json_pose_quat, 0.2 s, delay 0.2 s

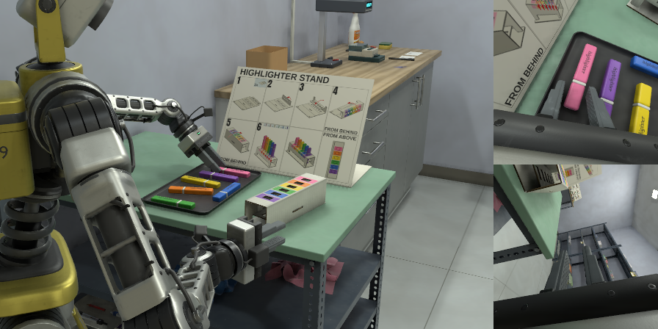R 423 -106 917, 92 39 0, 0 -1 100, 22. L 513 429 871, 53 -46 -71, -66 -76 0, 34. Base. Camera -81 -1064 1434, 39 86 -33, 91 -41 1
{"right": {"position": [0.423, -0.106, 0.917], "rotation": [0.391, 0.393, 0.587, 0.591], "gripper": 0.022}, "left": {"position": [0.513, 0.429, 0.871], "rotation": [0.134, 0.866, -0.323, 0.358], "gripper": 0.034}, "base": [0.000, 0.000, 0.000]}

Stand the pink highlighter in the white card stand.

{"left": {"gripper": 0.000}}
